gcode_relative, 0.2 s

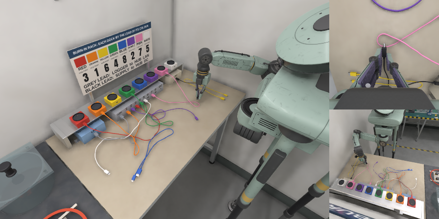R 573 -157 905, 1 0 -100, 98 18 1, 10. Base. Camera 150 638 1582, 49 -56 -67, -76 -66 -1

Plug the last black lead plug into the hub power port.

G91 G1 X4.5 Y8.5 Z5.6 A0.2 B0.4 C-7.6 S0.3
